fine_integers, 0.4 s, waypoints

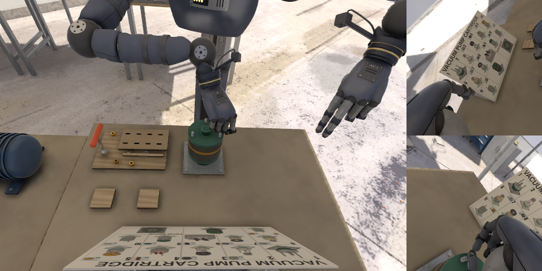R 409 121 1012, 0 0 -100, 70 71 0, 3, tips 18 33 107, 19 59 108, 7 44 66, -10 42 59, -21 40 53. L 422 371 1149, 0 0 -100, -91 42 0, 96, tips 15 12 123, 23 -105 125, 7 -106 126, -10 -40 66, -21 -39 60. Base. Camera 864 145 1490, -65 -11 -75, -23 97 6
40853,12052,101239,-11889,-29067,65,325,1768,3297,10660,1876,5856,10800,681,4387,6624,-982,4175,5901,-2130,4045,5345,42150,37081,114948,-16872,26479,47,9600,1492,1219,12301,2310,-10507,12453,663,-10599,12561,-966,-3987,6574,-2145,-3924,5966,0,0,0

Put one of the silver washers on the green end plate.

40867,12077,100325,-12181,-28941,37,0,1747,3473,10496,1933,5517,10609,679,4372,6632,-989,4115,5993,-2145,3994,5496,42170,36989,114979,-16872,26477,53,9600,1484,1234,12311,2321,-10590,12449,668,-10602,12561,-970,-3979,6571,-2149,-3946,5913,-1,3,-1
